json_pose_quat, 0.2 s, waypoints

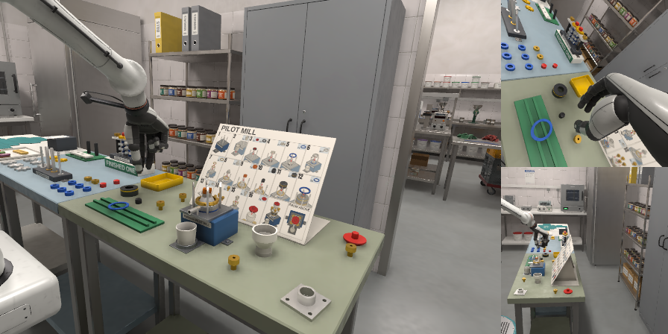R 533 144 138, 0 -1 -100, 80 59 -1, 30, tips 22 41 177, 34 92 178, 9 92 178, -14 57 94, -30 55 84. Base. Camera 3 -631 371, 80 55 -25, 57 -82 5
{"arm": {"position": [0.533, 0.144, 0.138], "rotation": [0.002, 0.450, 0.893, -0.004], "gripper": 0.030, "thumb": [0.022, 0.041, 0.177], "index": [0.034, 0.092, 0.178], "middle": [0.009, 0.092, 0.178], "ring": [-0.014, 0.057, 0.094], "little": [-0.030, 0.055, 0.084]}, "base": [0.000, 0.000, 0.000]}

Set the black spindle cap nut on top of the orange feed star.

{"arm": {"position": [0.530, 0.167, 0.098], "rotation": [0.000, 0.446, 0.895, 0.004], "thumb": [0.022, 0.040, 0.177], "ring": [-0.014, 0.056, 0.094], "little": [-0.030, 0.056, 0.084]}}
